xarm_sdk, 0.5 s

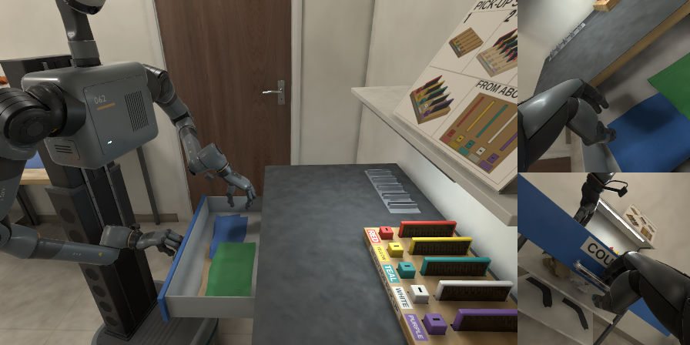R 203 8 694, 62 18 -77, 74 22 64, 24, tips 17 27 123, 25 67 125, 6 67 124, -14 67 121. L 353 228 777, -7 -2 -100, -96 -28 7, 41, tips 17 -16 124, 26 -74 125, 6 -74 125, -15 -78 121. Base. Camera 753 -622 1379, -31 84 -45, 94 33 -5
right.set_servo_cartesian([203.2, 8.3, 693.7, 140.2, 0.2, 106.2])
right.set_gripper_position(210)
right.move_thumb(16.8, 26.8, 123.2)
right.move_index(25.4, 67.3, 124.7)
right.move_middle(5.6, 66.8, 124.4)
right.move_ring(-14.4, 67.3, 121.4)
left.set_servo_cartesian([353.3, 228.3, 776.7, 175.9, 0.2, -73.6])
left.set_gripper_position(364)
left.move_thumb(17.0, -16.1, 123.8)
left.move_index(25.9, -73.5, 125.0)
left.move_middle(5.6, -73.7, 124.6)
left.move_ring(-15.4, -78.2, 121.3)
base.move(0.0, 0.0, 0.0)

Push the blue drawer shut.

right.set_servo_cartesian([203.2, 8.4, 693.7, 140.2, 0.2, 106.2])
right.set_gripper_position(206)
right.move_thumb(16.9, 26.7, 123.2)
right.move_index(25.3, 67.0, 125.4)
right.move_middle(5.6, 67.4, 124.5)
right.move_ring(-14.5, 67.2, 121.4)
left.set_servo_cartesian([358.0, 224.5, 739.2, 171.7, 0.2, -73.6])
left.set_gripper_position(209)
left.move_thumb(17.0, -24.4, 123.8)
left.move_index(24.4, -61.6, 125.1)
left.move_middle(5.6, -64.2, 124.6)
left.move_ring(-15.0, -67.7, 121.3)
